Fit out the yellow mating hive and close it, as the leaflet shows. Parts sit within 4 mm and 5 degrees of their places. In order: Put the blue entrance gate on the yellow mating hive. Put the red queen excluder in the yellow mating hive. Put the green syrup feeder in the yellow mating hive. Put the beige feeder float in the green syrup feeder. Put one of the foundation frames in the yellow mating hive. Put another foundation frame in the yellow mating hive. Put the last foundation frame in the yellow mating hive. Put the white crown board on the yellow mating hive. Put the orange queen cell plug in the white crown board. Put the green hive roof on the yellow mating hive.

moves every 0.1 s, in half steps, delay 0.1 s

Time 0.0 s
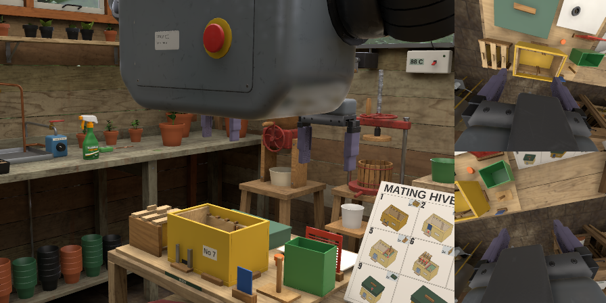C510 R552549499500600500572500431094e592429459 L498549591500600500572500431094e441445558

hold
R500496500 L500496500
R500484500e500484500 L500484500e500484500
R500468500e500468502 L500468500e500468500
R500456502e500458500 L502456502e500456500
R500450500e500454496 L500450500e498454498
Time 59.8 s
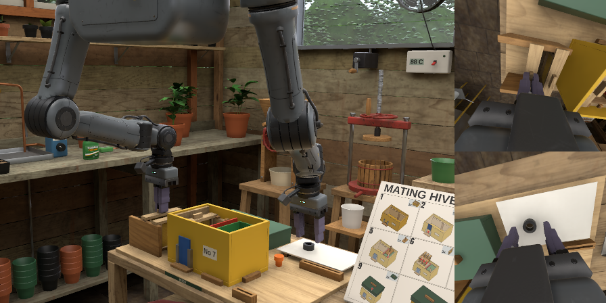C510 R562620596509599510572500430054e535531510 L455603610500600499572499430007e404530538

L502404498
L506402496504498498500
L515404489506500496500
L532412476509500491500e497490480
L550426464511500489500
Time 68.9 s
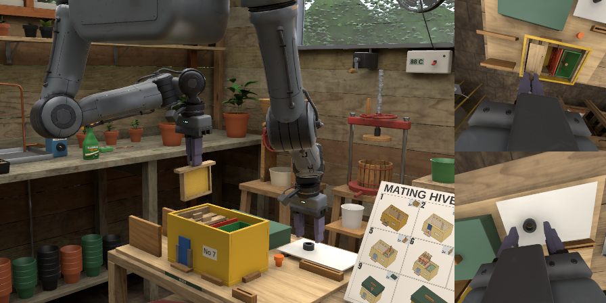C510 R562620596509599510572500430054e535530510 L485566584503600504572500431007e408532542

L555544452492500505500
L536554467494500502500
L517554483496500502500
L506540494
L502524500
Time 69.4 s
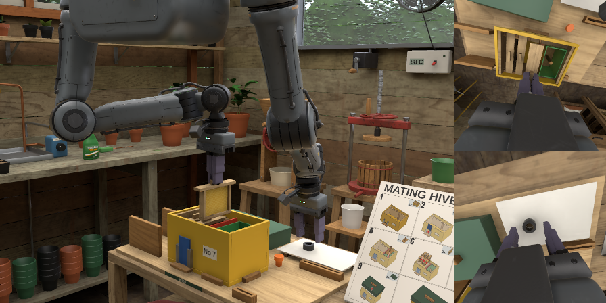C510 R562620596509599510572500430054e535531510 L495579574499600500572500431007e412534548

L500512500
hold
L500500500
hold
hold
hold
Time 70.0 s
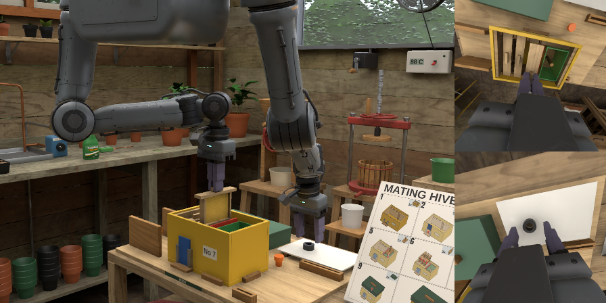C510 R562620596509599510572500430054e535531510 L495581574500600500572500431007e411534549

hold
L500508500
L500518500
L500530502
L500540502
L500550500
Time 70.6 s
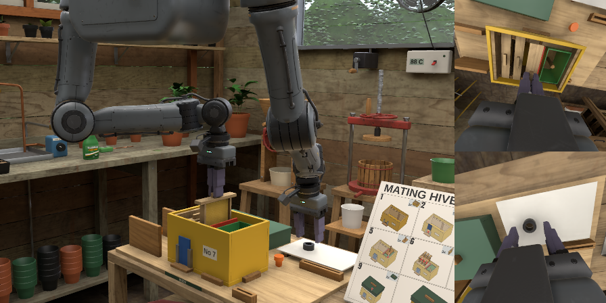C510 R562620596509599510572500430054e535531510 L495587575499600500572500431007e410535553

L500558500
L500560500
L500554500
L500540500
L498524500
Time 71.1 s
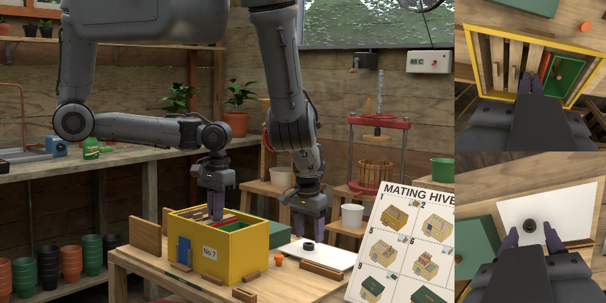C510 R562620596509599510572500430054e535531510 L495602575500600500572500431007e409535562

L500512500
L500504500
hold
hold
hold
R498514502 L500502500500500500513
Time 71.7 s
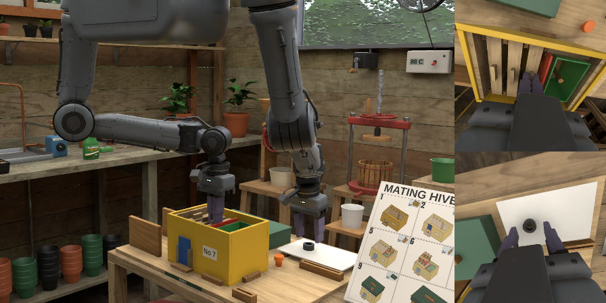C510 R562620596509599510572500430054e535531510 L495603575500600500572500431007e409535562

R498526504
R498528504
R500524500500500500467
R500516500
R500510500
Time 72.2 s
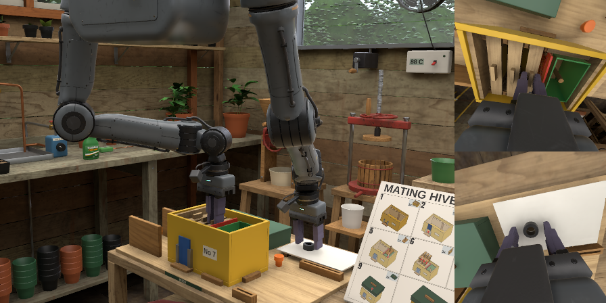C510 R562627597509599510572500430054e536529514 L495604575500600500572500431020e409535563

hold
hold
R500500500
hold
hold
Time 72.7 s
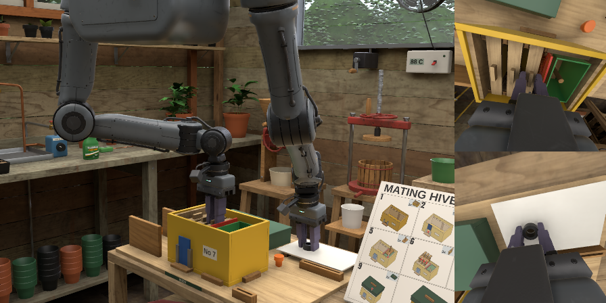C510 R561627597509599510572500430031e536529515 L495604575500600500572500431020e409535563

hold
L498474504502500498500
R500496500 L495450510
R496470500 L484440533504502498500
R490440497 L476440558506502496530
R471420494 L468446577506500496500
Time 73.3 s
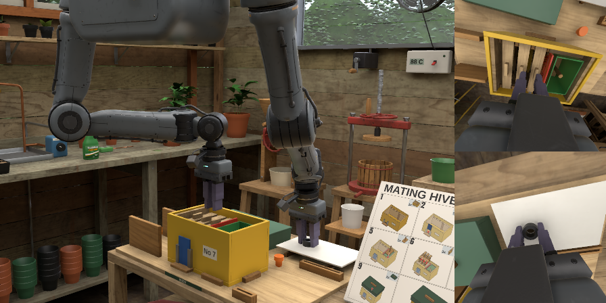C510 R560621597509599510572501431031e535531510 L492591582503600503572500430020e406534556

R455412489 L464456585506500496500
R439414486 L462462589506500496500
R429422485502500500500 L463466591506500496500e532498466
R419434484 L463470591508500495500e540500473
R414442482 L463474593508500493500e545502485
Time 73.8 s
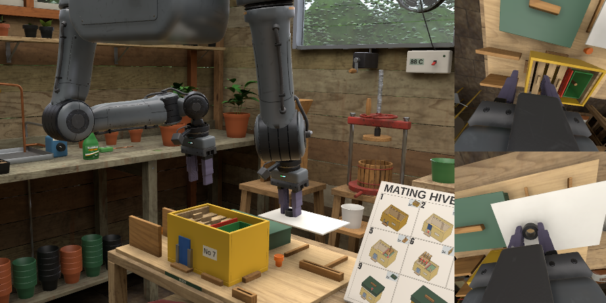C510 R543598593510599511572501430031e527535497 L482581606508599507572500430050e412533545

R408448481500500500500 L461476595508500495500e548502494
R406452479 L462482587506500496500e548502504
R404460479500500500500 L473494568504500496500e533502512
R402466481 L483502545504498498500e515504517
R400476477500500500500 L492502525e503504514
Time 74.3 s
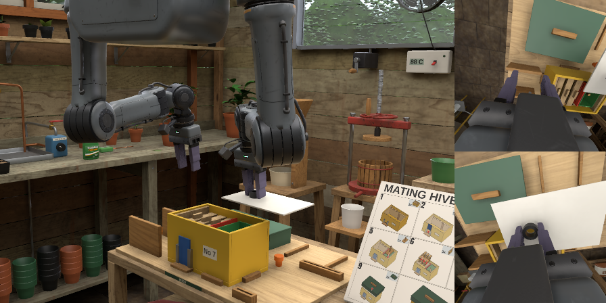C510 R517586587510599512572501430031e527535491 L473577627512599512572499430050e424534546

R398486477502500500500 L497500508502500500500e496502506
R400500479
R408516481
R433534485500500500500
R459544491
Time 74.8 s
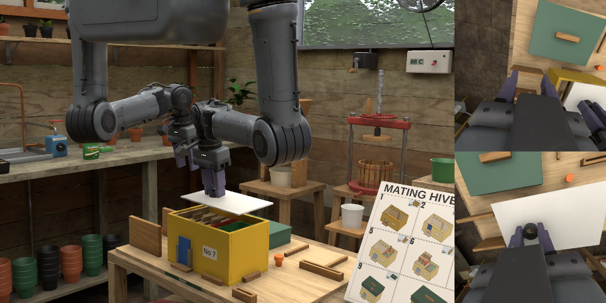C510 R492588582511599513572502430031e528535494 L473577628512598513572500430050e423534546

R484538497
R494526500
hold
R500502500
hold
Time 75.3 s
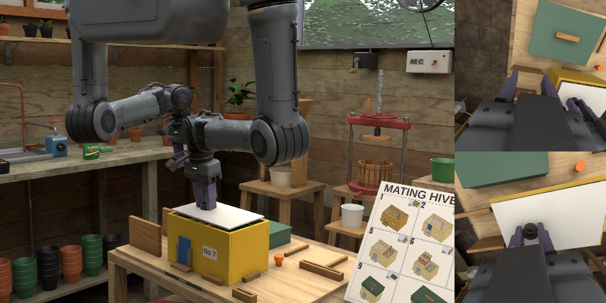C510 R489594581510599513572502430031e527535495 L473577628512598512572500430050e423534546

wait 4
R502506500
R502510500502498500500
R500508498
R500504496500500500500
R500504498498500500500
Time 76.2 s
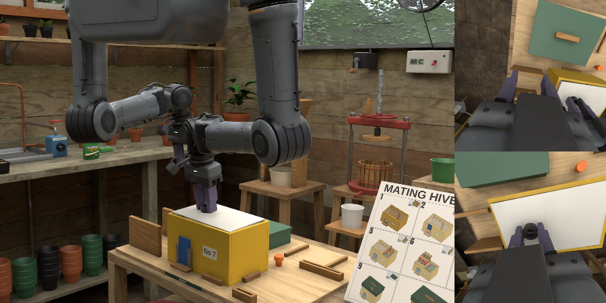C510 R489596581510599514572502431031e528535494 L473577628512598512572500430050e423534546

R500506500496500500500
R500508500494500500500
R500508500
R500504500498500500500
hold
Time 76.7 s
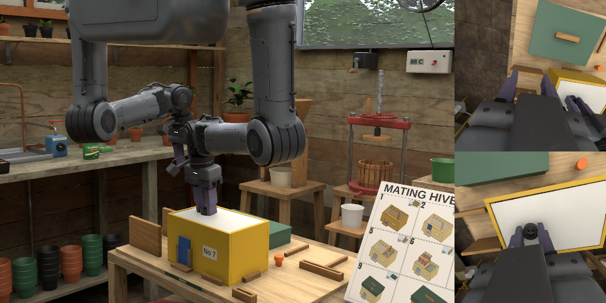C510 R489598581510599510572500431031e526535495 L473577628512598512572500430050e423534546

hold
R500502500500500500516
hold
hold
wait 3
R500484500
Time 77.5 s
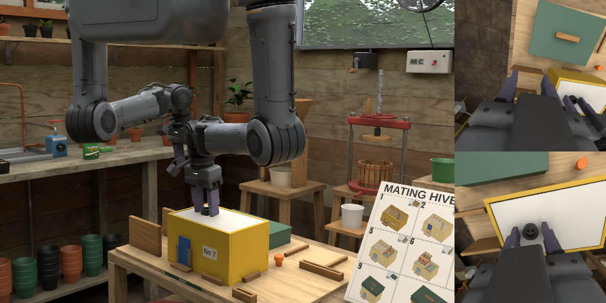C510 R489598581510599510572500431047e526535495 L473577628512598512572500430050e423534546

R502456500498500502500
R518436499496500504500
R540428495494500504500
R568442491492500505500
R589468489492500507500
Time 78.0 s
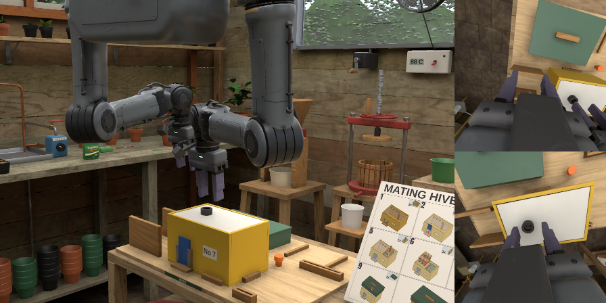C510 R496584580506600508572501431047e523536490 L473577628512598512572500430050e424534546

R601494487492500507500
R605518486490502507500
R599540489490500507500
R589558489492500507500
R577572490492500507500
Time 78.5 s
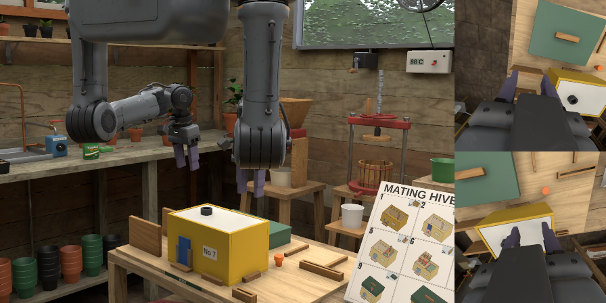C510 R523587577499600500572501431047e516536487 L473577628512598512572500430050e423534546

R566586491492500507500
R552594494492500505500
R536600495492500505500
R522592496494500506500
R510572497496500504500
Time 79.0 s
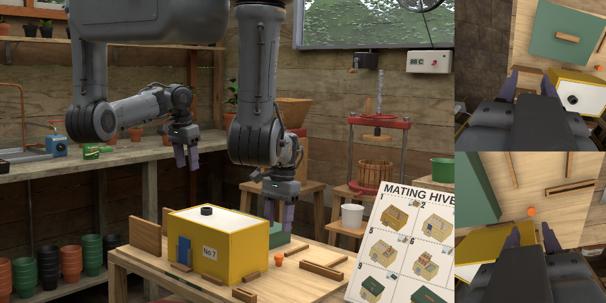C510 R538613574492599492572500431047e517535496 L473577628512598513572500430050e423534546

R502546498496502502500
R500520500
hold
hold
R500500498
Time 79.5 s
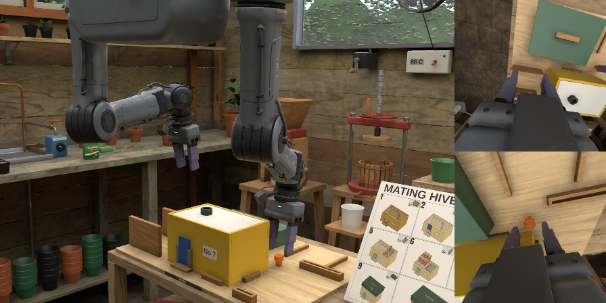C510 R538621574490599490571500430047e518535499 L473577628512598512572500430050e423534546

hold
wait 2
R498510500500498500500
R498520502
R500524502
R500520502502500500468
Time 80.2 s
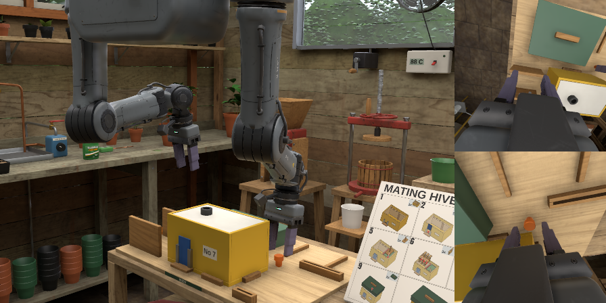C510 R538624574490599490572500431047e519535500 L473577628512598512572500430050e423534546

R500514500
R500508500
hold
hold
hold
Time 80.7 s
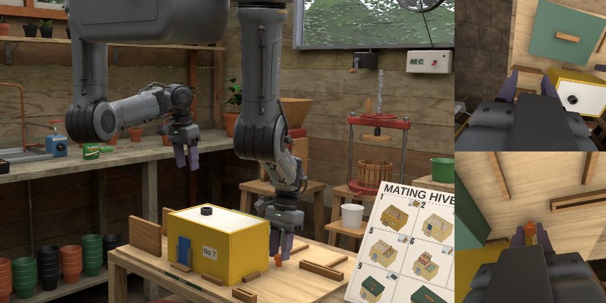C510 R538627574490599491572501431025e519535501 L473577628512598513572500430050e423534546

hold
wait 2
L514506501498490500492
L526514502496476500500
R500500500 L534518501496468500500
L540520499496464500500
